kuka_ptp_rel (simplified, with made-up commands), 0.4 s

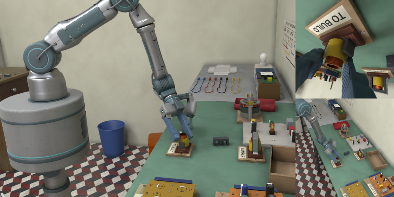R joints 7 54 111 79 -43 -20, 569 -239 61, 22 -71 -67, 95 30 0, 40. Torso joints 333. Camera 294 -1305 540, 11 95 -28, 99 -14 -6

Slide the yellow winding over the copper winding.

PTP_REL {A1 -0.06, A2 -0.05, A3 -0.05, A4 0.25, A5 0.04, A6 -0.25}
GRIP(51.4)
